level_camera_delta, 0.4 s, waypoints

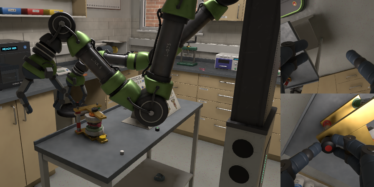R -308 414 1197, 1 100 1, 99 -2 13, 15, tips 0 -17 145, 12 15 147, -12 16 147. L -279 257 697, 0 100 0, -84 0 -54, 60, tips 0 39 145, 12 -38 146, -12 -38 147. Base. Camera 590, 1 29 96, 100 -2 0

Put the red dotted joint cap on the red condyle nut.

R500517500500500500485t500506498i500493498m500495499 L500500500500500500501t500500500i500500500m500500500
